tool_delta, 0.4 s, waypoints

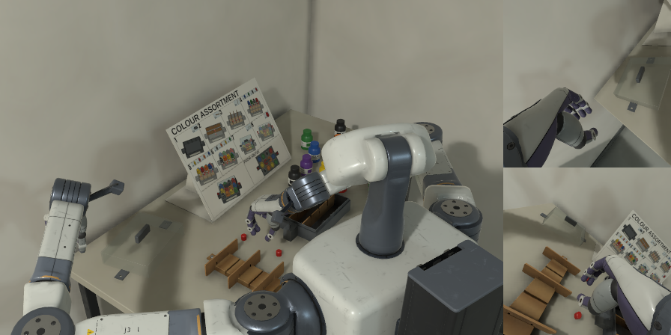R 8 952 1144, -11 99 8, -79 -14 59, 24, tips 15 27 124, 24 66 125, 6 66 125, -10 41 66, -22 39 60. L -415 861 1013, 0 100 0, 55 0 -84, 30, tips 15 -24 124, 21 -69 126, 4 -69 125, -12 -70 122, -28 -72 109. Base. Camera 1833, -1 55 84, 100 2 0

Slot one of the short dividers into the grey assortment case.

R566503529500500500500t500500500i500500500m500500500r500500500l501500499 L500500500500500500500t500500500i500500500m500501500r500500500l500500500
